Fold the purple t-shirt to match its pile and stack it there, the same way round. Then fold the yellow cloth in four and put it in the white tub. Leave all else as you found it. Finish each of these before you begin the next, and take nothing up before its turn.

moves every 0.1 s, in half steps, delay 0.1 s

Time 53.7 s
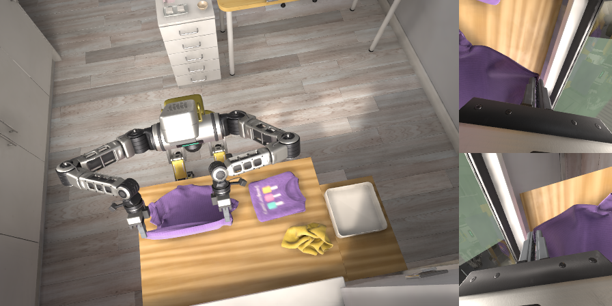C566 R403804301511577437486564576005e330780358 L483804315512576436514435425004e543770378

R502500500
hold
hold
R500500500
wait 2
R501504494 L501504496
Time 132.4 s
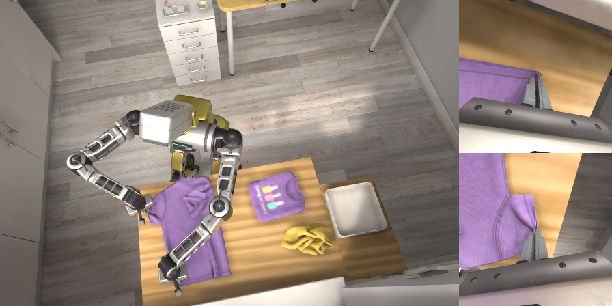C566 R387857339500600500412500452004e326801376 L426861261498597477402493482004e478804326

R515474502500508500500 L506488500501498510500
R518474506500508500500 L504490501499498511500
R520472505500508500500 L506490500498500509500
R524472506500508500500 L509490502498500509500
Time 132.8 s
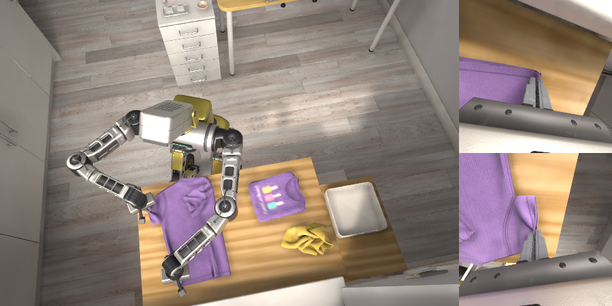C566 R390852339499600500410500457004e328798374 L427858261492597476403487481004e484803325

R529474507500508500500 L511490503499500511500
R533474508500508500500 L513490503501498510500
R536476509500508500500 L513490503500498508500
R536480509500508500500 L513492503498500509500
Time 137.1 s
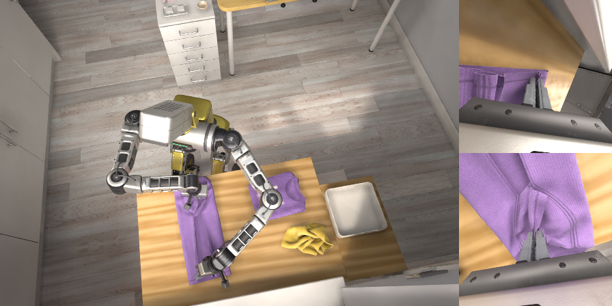C566 R445857354499600501400499506013e374794353 L448860265441575470426435482004e527815337

hold
R500498500500500500509 L500498500500500500513
R500496500 L500496500
R504496499 L502498501
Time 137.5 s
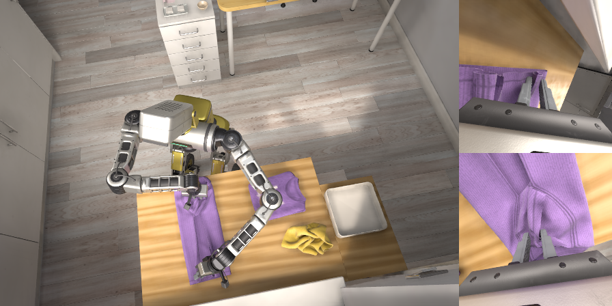C566 R445856354499600501400499506022e374794353 L448859266441575470426435482016e527815337

R508498500 L506496500
R513500501 L509494502
R516500500 L511494501
R519500501 L513492503
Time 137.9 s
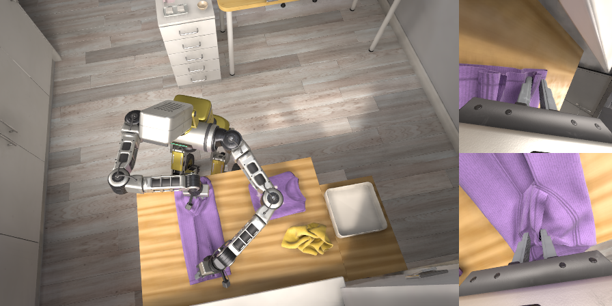C566 R449856354499600501400499506022e377794353 L450858266441575470426435482017e528814337

R519500501 L515492502
R515498500 L515490502
R510498499 L515490502
R506496498 L513488503501500496500
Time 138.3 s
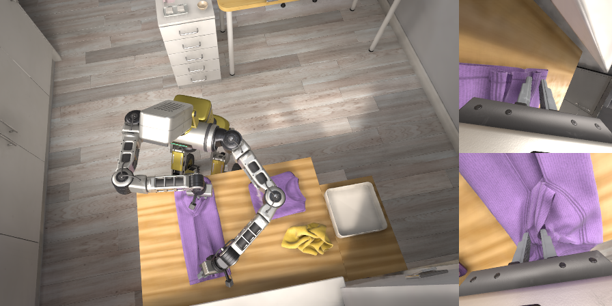C566 R451856354499600501400499506022e380794353 L453856266441575470426435482017e530813339

R502490499 L512484505504498491500
R500482500 L512482507505496488500
R498476501 L514478507507494488500
R498472501 L512476507507494488500
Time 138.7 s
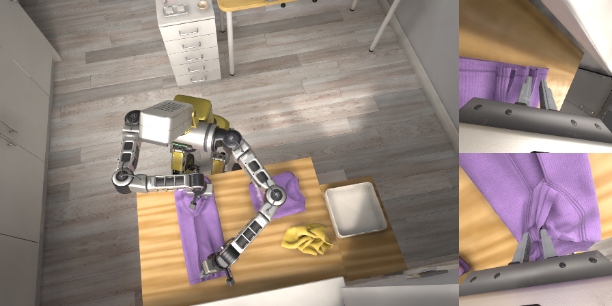C566 R451853354499600501400499506022e380792353 L456852268448581471422442478017e531810338

R498468499 L510474508505496488500
R498468499 L508476508504498491500
R498474501 L508478508504498493500
R498478501 L506484507504498493500
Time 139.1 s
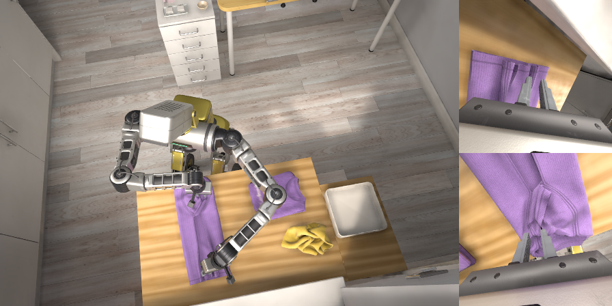C566 R451846354500600500400500506022e379789354 L458847269455585473418449474017e530806338

R498484499 L505488503503498495500
R498490499 L502492501501498498500
hold
hold
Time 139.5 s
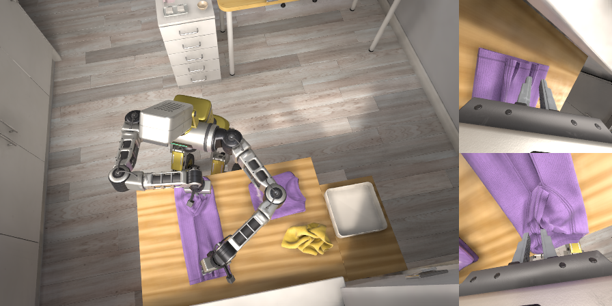C566 R451844353499600501400499506022e379788354 L458845270457587474417451472017e530805338

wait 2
R492498500500502500500 L502498501501498498500
R483496498500506500503 L505494503503498495504
R472494495500508500500 L507490504502496493500
R463492493500510500503 L510488508504492491504
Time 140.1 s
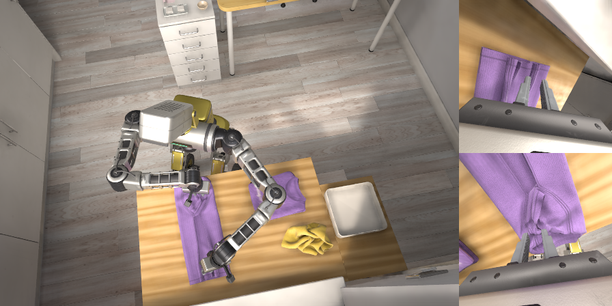C566 R446843353500600501401499511028e375788354 L460844271462589474416455469025e529804337

R450488493500514500500 L513484511505490486500
R442488493500516500504 L512482515506490484504
R436488492500518500500e438486517 L513482517508490483500
R431488491500520500504 L513482519510488483505
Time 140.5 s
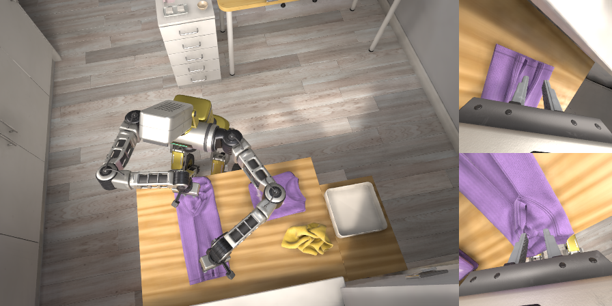C566 R435840351500600500402500522032e363786357 L462840274473593476415465461029e528800337

R429488490500520500500 L513482524510488483500
R429488490500518500503 L511484526507488481504
R427488491501518502500 L509486525507488481500
R427488491501520502504 L505488528507488481505e484476494
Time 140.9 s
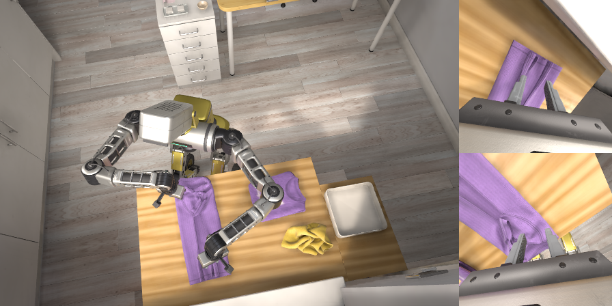C566 R419838349500600500407500536039e348785362 L464837279488597480415479451038e526796336

R427490491500520500500 L503488528507488481500
R425492491500520500500 L501490529508488483500
R425494489500524500500 L497494528510484489500
R425492489500530500504 L496494530509480494504
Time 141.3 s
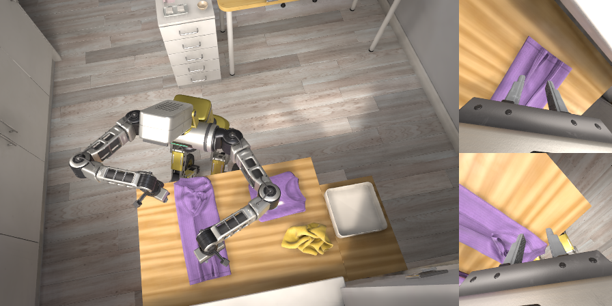C566 R403836346501600500414501551043e335786371 L465834285501599486419492442043e522792334

R423492492501534502500 L495496535508476498500
R423494492501536502500 L493496537506474500500
R423494490500538500500 L494496539505474503500
R421494490500538500504e462500550 L493496543505474505504
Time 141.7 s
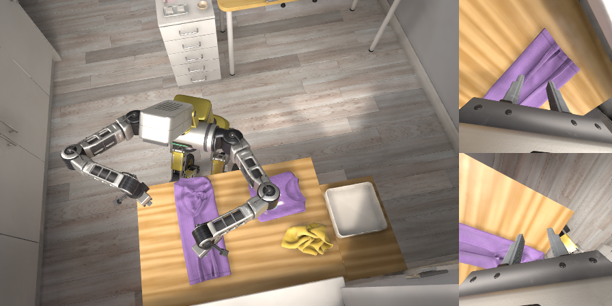C566 R386834344501600500431500572047e324788381 L463833293503600491432495427047e523791335

R421494490501538502500 L492498546505474503500
R421496490501536502500 L492498548507474502500
R421496490498536501500 L491498550507476502500
R423496492500536500503 L491498552505476503503
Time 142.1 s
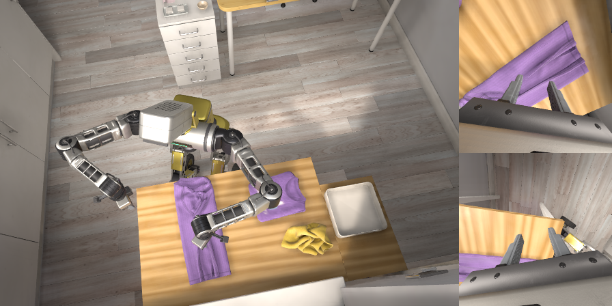C566 R366833342500600500457500590054e317789391 L461833305502600496449497414054e525791336

R431498491501532502500 L492498548505478503500
R440500493501528502500 L492498541505480503500
R449498495500522500500 L493500537505484503500e503490505
R457498495500518500500 L494500531502486501500e505494505
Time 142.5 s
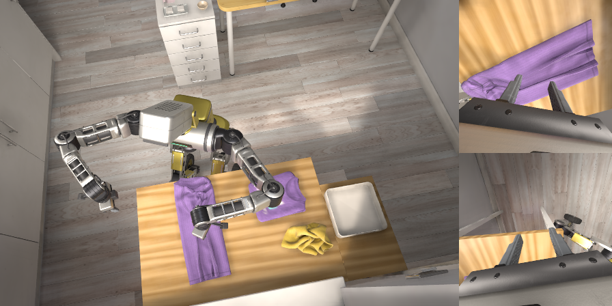C566 R354833340500600500475500597054e313791398 L459833314501600499462499408054e526790337

R468498496500514500500 L496500524502490501500e505500503
R476500496500512500500 L498500517502492501500e501496502
R487500497 L498500509e498496501
hold
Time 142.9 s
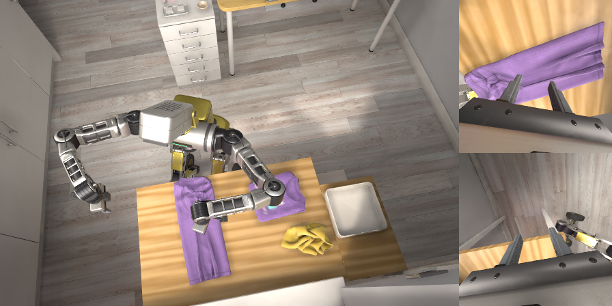C566 R349833340501600500482500598054e312791400 L459833317500600500467500406054e527789338

R500500500
hold
B500500501
B497500509
B491500524
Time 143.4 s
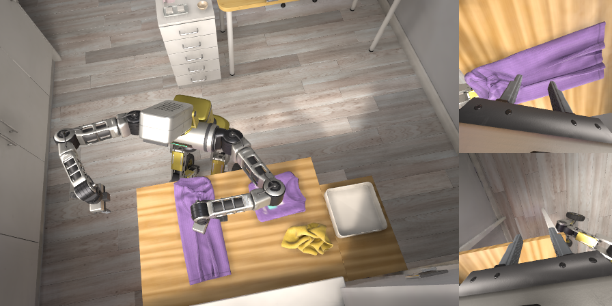C566 R351833339501600500480500598054e312792399 L461833318500600500468500405054e528790339

L502500501 B485500540
R502498500 B480499553
L502500502 B477498562
R502500500 B476498567
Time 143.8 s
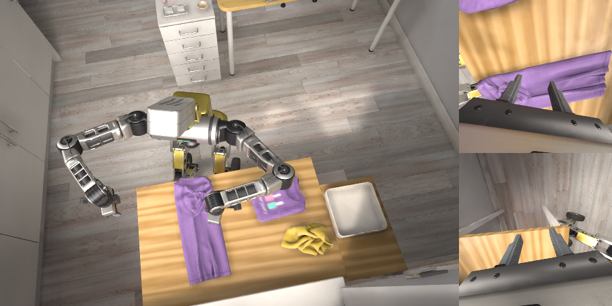C566 R368833334500600500464500593054e319791388 L480833333500600500484500401054e541790362

B476499566
B478499560
B482499549
R498500500 B487499535
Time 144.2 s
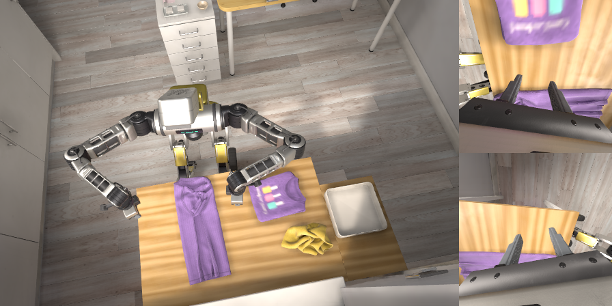C566 R385832333500600500450500587054e330791377 L496833349500600500500500400054e553790391

L498500498 B493500519
R498500500
R496502500 L498500498
hold
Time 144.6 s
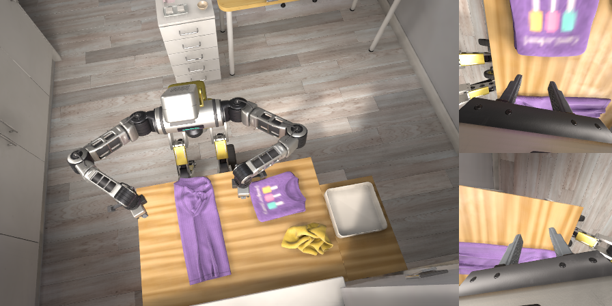C566 R388833333500600500447500585054e331792375 L498833352500600500503500400054e554790397

hold
hold
R510504503500502498500 L500500502
R520510504502506496500 L499500506500498502503
